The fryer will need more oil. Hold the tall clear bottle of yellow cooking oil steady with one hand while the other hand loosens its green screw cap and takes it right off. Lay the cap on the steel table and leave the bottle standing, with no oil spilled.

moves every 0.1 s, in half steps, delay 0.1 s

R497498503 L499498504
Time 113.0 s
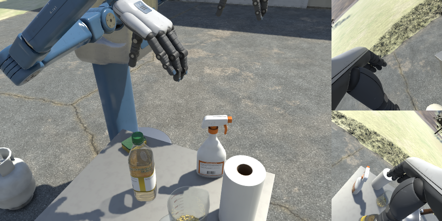C535 R487578419499600501590501456136t521485675i530648677m506649678r482650673l460647646e372581446 L568570515500600500410500544136t521515675i530352677m506351678r482350673l460353646e573530636

hold
R499496504i501500500m501500500r500485502l500497502
Ri503500500m502500500r501441491l502469509
Rm503500500r502417458l509424494
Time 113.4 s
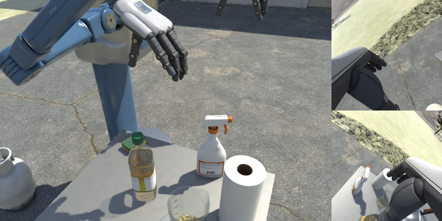C535 R487578419499600501590501456136t521485675i531648677m506649678r482638674l460644648e372581446 L568570515500600500410500544136t521515675i530352677m506351678r482350673l460353646e573530636

Ri502501500r503432425l510415454
Rr502471436l506448436
Ri501500500r501495468l501487452
Rr501500493l500502483
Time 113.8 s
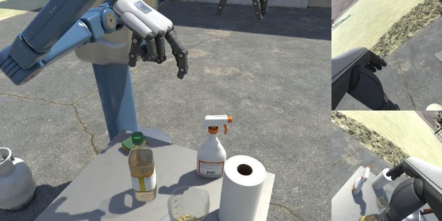C535 R487578419499600501590501456136t521484675i533648677m509649678r485557598l470553598e372581446 L568570515500600500410500544136t521515675i530352677m506351678r482350673l460353646e573530636

Rr501500497l501501496
R499502504l501500497 L499502504
R499512504l501500497e500510500 L499512504e500518494
R499526504e500524500 L499526504e498534493
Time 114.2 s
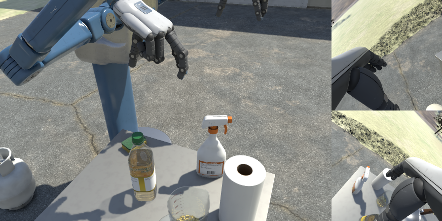C535 R487578419499600501590501456136t521484675i534647678m509649678r486557594l470554587e372582446 L568570515500600500410500544136t521515675i530352677m506351678r482350673l460353646e573530636

R499540504l500501498e498536499 L499540504e498546491
R497546503e498544499 L499548504e502550492
R497546503e500546500 L497546503e502548492
R498540506e500538500 L497540503e500544494
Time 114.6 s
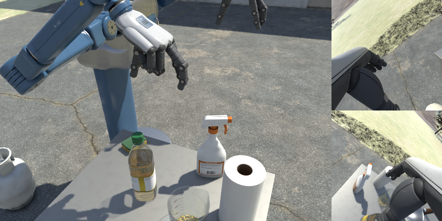C535 R487588419499600501590501456136t521484675i534647678m509649678r486557594l470555585e372590446 L568580515500600500410500544136t521515675i530352677m506351678r482350673l460353646e573539636

R498538506e500536500 L498540506e500544494
R498538506e500536500 L498540506e500544494
R499538504e498534499 L499538504e500544492
R498532501e498526501 L499532504e498540491
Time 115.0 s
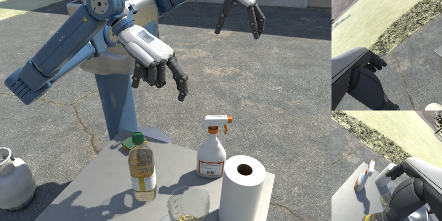C535 R487598419499600501590501456136t521484675i534647678m509649678r486557594l470555585e372601446 L568590515500600500410500544136t521515675i530352677m506351678r482350673l460353646e573548636

R497532503e498528499 L499534504e498540493
R499536504e500534500 L499538504e498544491
R499538504e500536500 L499540504e500546492
R499534504e498530501 L499532504e498542491
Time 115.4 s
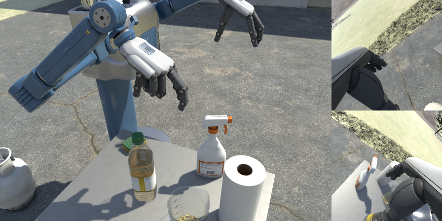C535 R487606419499600501590501456136t521484675i534647678m509649678r486557594l470555585e372609446 L568598515500600500410500544136t521515675i530352677m506351678r482350673l460353646e573556636

R499522504e496516501 L497522503e496534493
Le496518493
hold
R497496505
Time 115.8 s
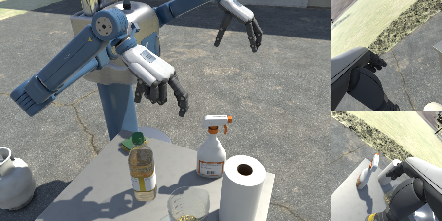C535 R487610419499600501590501456136t521484675i534647678m509649678r486557594l470555585e372613446 L568602515500600500410500544136t521515675i530352677m506351678r482350673l460353646e572563636

hold
hold
R496498499498510499500t500502500i500499500m500498500 L493506496495502505500t500499500i500501500m500502500r500502500l500501501
R493498496498520499500t500505501i500495500m500495500 L486514490487504509500t500494502i500503501
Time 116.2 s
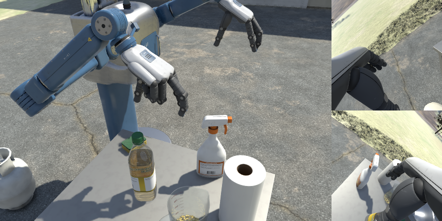C535 R487610419499600501589501455136t521484675i534647678m509649678r486557594l470555585e372614446 L567602515499600499410500544136t521515675i530352677m506351678r482350673l460353646e572563636

R491498494499526498500t500507501i500493500m500492500 L481520487482504512500t500499500i500501500m500501500r500501500
R489498493498530499500t500509501i500494499m500490500 L477524486481506516500t500499500i500501500m500501500r500501500
R490498491500532500500t500510500m500490500 L474528481479506517500t500502500i500499500
R490496491500534500500t500510500i500495499m500489500 L473530478476506519500
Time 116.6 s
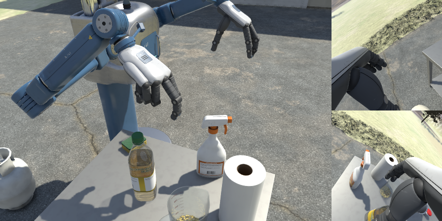C535 R485610416501600500578500437121t522494677i533635679m509639678r486557594l470555585e372616446 L562607510489599487412497548136t521513676i530354677m506353678r482352673l460354647e576569638

R489498489499536502500t500510500i500493499m500489500 L473530478476508520500
R489498489499536502500t500510500i500491500m500489500 L473532478476508520500r500499500
R488498491498536501500t500511500i500490500m500490500 L471532478476506520500
R488498491498536501500t500511500i501490500m500490500 L471532478476506519500
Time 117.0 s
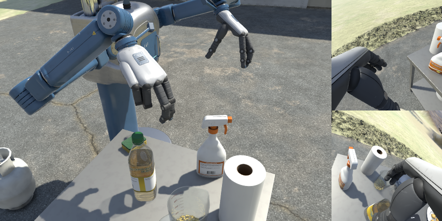C535 R483610413500600500558500418097t522508677i533626678m509624678r486557594l470555585e372612446 L556614503475593472416493553136t521514676i530353677m506353678r482352673l460354647e581582641

R489498489500534500500t500511500i501489500m500490500 L471532478476506519500
R489496489500534500500t500510500i500490500m500489500 L471530476476506520500
R489498489499536502500t500510500i500489500m500495500 L471532476476508520500
R488498491499536502500t500502500i500495500m500495500 L473534476476508520500
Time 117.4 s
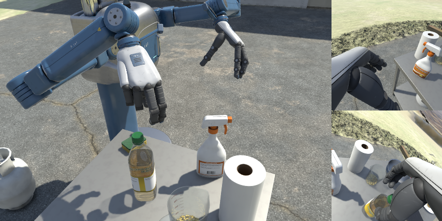C535 R481611410501600500534500406069t522521677i534612678m509611678r486557594l470555585e371606446 L549621497461582459420491559136t522514676i530353677m506353678r482352673l460354647e585596643

R490498491498534499500t500502500i500496500m500496500 L473534478474506520500
R488498491498534499500t500503500 L471532476474506520500
R489498489499536502500t500510499i499494499m500496499r499501499l501500498 L469534475476506520500
R489498489499536502500t499500500i500499500m500499500r499500500l501500500 L469534475476506520500
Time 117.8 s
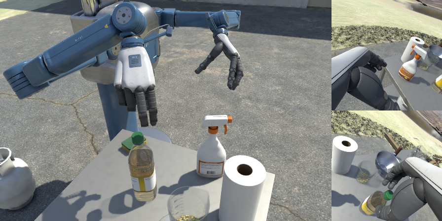C535 R478611407501600500507500400060t522526677i534606678m509607678r486557593l470555585e371597447 L542627490447567448425491565136t522514676i530353677m506353678r482352673l460354647e586613645

R488496491499536502500t500501500i500499500m500499500 L469534475476506520500
R488498491500534500500t500497500i500502500m500501500r500500501 L472536474476506519500
R490496489500534500500e518434511 L470536473476506519500
R489498489499536502500t500499500i500501500e518420517 L470534473476506520500
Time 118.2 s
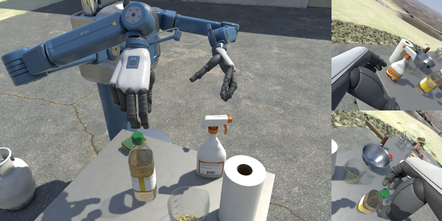C535 R476611404501600500480500402057t521527676i533605678m509606678r486557594l470555585e373585449 L535635483436550441429492570136t522514676i530353677m506353678r482352673l460354647e585631644

R488496491499536502500e522416520 L469534475474506520500
R488498491500536500500e525422521 L471536476474504520500
R489496489500536500500e532424521 L470536473476504520500
R489498489499534502500e536428522 L468536471478506521500
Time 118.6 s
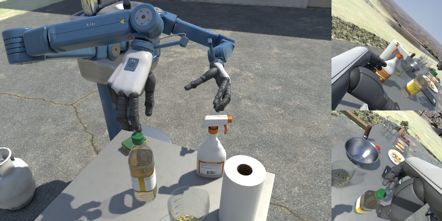C535 R474611401501600500453500412058t521527676i533606678m509606677r486557594l470555585e377569453 L528641477427529438434496575136t522514676i530353677m506353678r482352673l460354647e580650643

R489498489499534502500e540430521 L470534471478506519500
R488498491500532500500e542436522 L472532474479504517500
R489496493500530500500e542442522 L472530474484502512500
R491496494500528500500e544448520 L468532473492500508500
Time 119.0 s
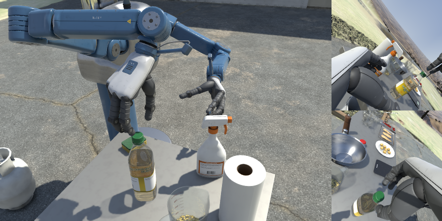C535 R472612398500600500432500427058t521527676i533606678m509606677r486557594l470555585e383555458 L522648470422509439438499579136t522514676i530353677m506353678r482352673l460354647e573663639

R491498494499524502500e544450520 L466528472495500505500
R491500495499520502500e542456520 L468528473
R495498497500516500500e537466516 L471524476
R496498499500514500500e533476509 L474520481
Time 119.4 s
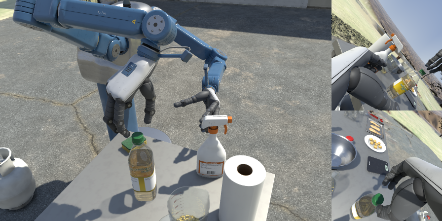C535 R470612396500600500420500440058t521527676i533606678m509606677r486557594l470555585e390544463 L515654464421505439439501579136t521514676i530353677m506353678r482352673l460354647e567671632

L486510490
R497496503
hold
hold
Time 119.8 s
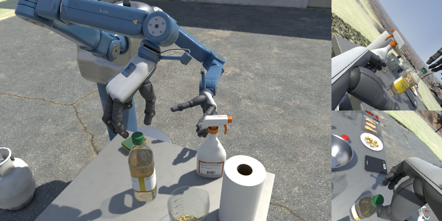C535 R470612395500600500417500444058t521527676i533606678m509606677r486557594l470555585e393541464 L512657461421505439439500579136t521514676i530353677m506353678r482352673l460354647e563674629

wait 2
R499496504 L498496506
R498494506
L497496505
L497496503
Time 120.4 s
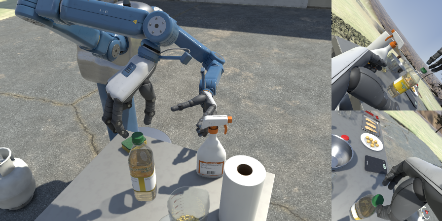C535 R470612395500600500417500444058t521527676i533606678m509606677r486557594l470555585e393541464 L512657462421505439439500579136t521514676i530353677m506353678r482352673l460354647e563675630

hold
hold
R500514508t500503500i500498500m500498500
R503532513t500505500i500496500m500496500
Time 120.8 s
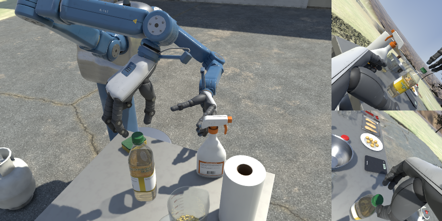C535 R470612396500600500417500444058t521527676i533606678m509606677r486557594l470555585e393541464 L512656462421505439439500579136t521514676i530353677m506353678r482352673l460354647e563675629

R501538511i500496500
R498534506t500504500i500496500m500496500
R497528503t500503500i500496500m500496500
R499522504t500503500i500496500m500496500
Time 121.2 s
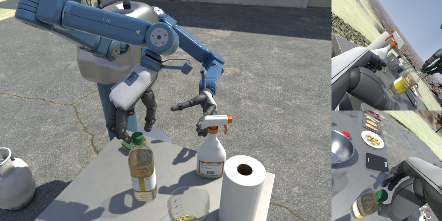C535 R470621397500600500417500444048t521532676i533601678m509601677r486557594l470555585e393543463 L512656462421505439439500579136t521514676i530353677m506353678r482352673l460354647e563675630

R499510504t500503500i500496500m500496500
Rt500503500i500496500m500496500
Rt500503500i500496500m500496500
Rt500504500i500496500m500496500
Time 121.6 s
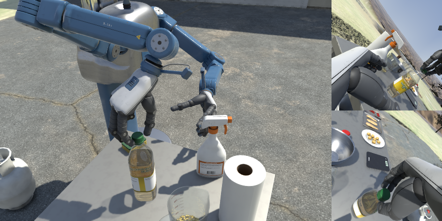C535 R470623397500600500417500444039t522536676i533595678m508596677r486557594l470555585e393544462 L512656462421505439439500579136t521514676i530353677m506353678r482352673l460354647e563675630

Rt500504500i500496500m500496500
Rt500504500i500501500m500496500
Rt500504500i500501500m500496500
Rt500504500m500501500
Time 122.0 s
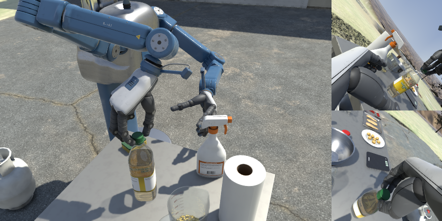C535 R470623397500600500417500444032t522540676i534594678m508592678r486557594l470555585e393544462 L512656462421505439439500579136t521514676i530353677m506353678r482352673l460354647e563675630

Rt500503499i500498499m500499499
Rt500510497i499494499m500494498r500501497l500501497
Rt501517495i499490498m500490497r500500496l501500496
Rt501513496i499493498m500492497r500500496l501501496
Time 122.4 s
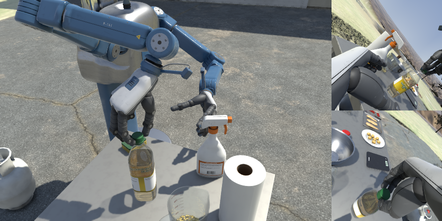C535 R470623397500600500417500444029t522542676i533593678m509591678r486557592l470556583e393544462 L512656462421505439439500579136t521514676i530353677m506353678r482352673l460354647e563675630

R500494506i499493498m500492497r500500496l501501496 L498496501t500497501i500503501m500502500r500502500
R502486515t501513497r500500496l501501496 L491496494t500494501i500506501m500505500r500505500l500502501
R503478526t501515496r500501496 L485496486t500494501m500505500r500505500
R506478541t501517496i499492498m500491497r500501496l500501497 L476494475i500504499m500505500r500505500
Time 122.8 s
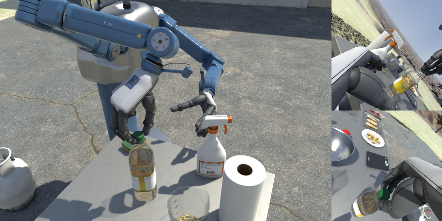C535 R471623398500600500417500444028t522542676i533592677m509590677r486557587l470557578e393544462 L511656460421505439439500579131t521510676i530358679m506357678r482355673l460356647e562675629

R508482554t501520495i499491498m500490497r500501496l500501497 L466492464i500503499m500505500r500505500
R512482565t501520494i499490497m499489496r500501496l500501497 L458494456i500504500m500505500r500505500
R515484574t501521494i498489497m499488495l500501497 L451496450t500504499i500506500m500505500r500505500l500497498e461504436
R518488579r499502498 L446494448i500506500m500505500r500505500e464494434
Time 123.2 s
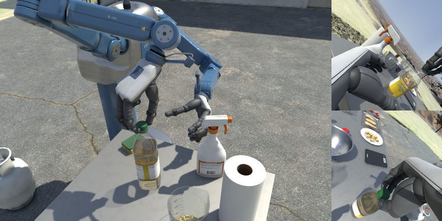C535 R473620410500600499417499444027t522543676i534592678m509591678r486558582l470558574e392541464 L504656451421505439439500579123t522507677i530363678m506363678r482362673l460356647e557676620

R520492580 L441492449t500504499i500505500m500505500r500505500e463490436
R521492576 L440492455i500505500m500505500r500505500e462492440
R520492572i499489497r500502498l500501499 L439494463i500506500m500505500r500505500e464494447
R520490563 L444494470i500505500m500505500r500505500e464498455
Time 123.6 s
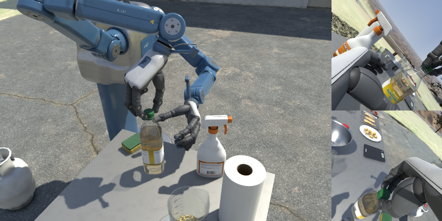C535 R478621426500600499417499444027t522543676i533592678m508590678r486560580l469559573e394537468 L492655440420505440439500580120t522512676i530371678m506369678r482368672l460353646e550674607

R520490557 L448492476i500506500m500505500r500505500e460506462
R516494548 L453494481i500506500m500505500r500505500e459512468
R514496539 L456494486i500505500m500505500r500505500e462514473
R511498530 L463494490i500505500m500505500r500505500e469508477
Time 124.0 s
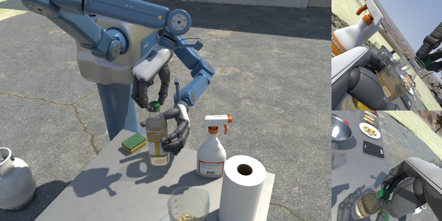C535 R482621437500600499417499444027t522543676i534592678m508590678r486561579l469560572e398533470 L481654434421505439439500579113t522512676i530379678m506376678r483375672l460353646e543675599

R508498523 L470496494i500505500m500505500r500505500e480500482
R504498516 L480498497i500505500m500505500r500505500e491494485
R500500508 L490498499i500505500m500505500r500505500e499490489
R499500504 L496496501i500505500m500505500r500505500
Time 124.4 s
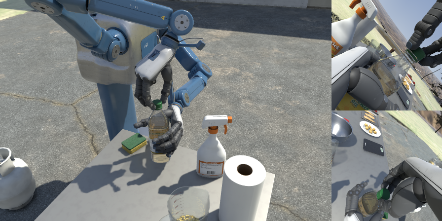C535 R484622441500600500418499443027t522543676i534592678m508590678r486561579l469560572e401532470 L475654432421505439439500579107t522512676i530385678m506382678r483381672l460353646e538677596

R499498502 L494496500i500505500m500505500r500505500
L496498501i500505500m500505500r500505500
Li500505500m500505500r500505500
Li500505500m500505500r500505500
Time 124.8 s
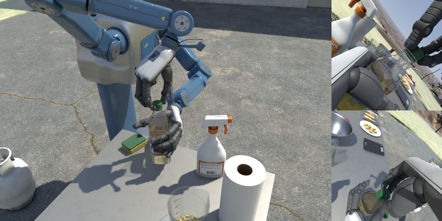C535 R484623441500600500418500443027t522543676i534592678m508590678r486561579l469560572e401532470 L475654432421505439439500579100t522512676i529391678m506389678r483388672l460353646e538676595

Li500505500m500505500r500505500
Li500505500m500505500r500505500
Li500505500m500505500r500505500
Li501500500m500505500r500505500
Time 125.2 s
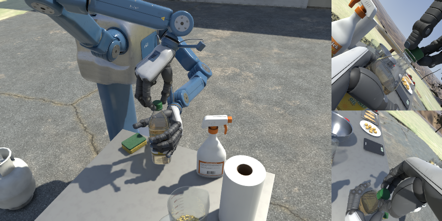C535 R484623441500600500418500443027t522543676i534592678m508590678r486561579l469560572e401532470 L475654432421505439439500579094t522512676i529398678m506395678r483394673l460353646e538676595

Lm500505500r500505500
Li500498500m500505500r500505500
Lm500505500r500505500
Lm500505500r500505500
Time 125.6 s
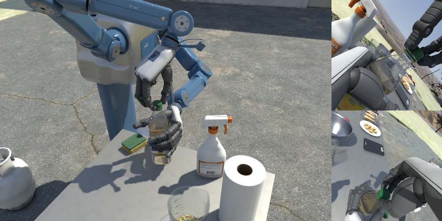C535 R484623441500600500418500443027t522543676i534592678m508590678r486561579l469560572e401532470 L475654432421505439439500579091t522512676i530397678m506402678r483401672l460353646e538676595

Lm500505500r500505500
Lm500505500r500505500
Lm500505500r500505500
Lm499505500r500505500
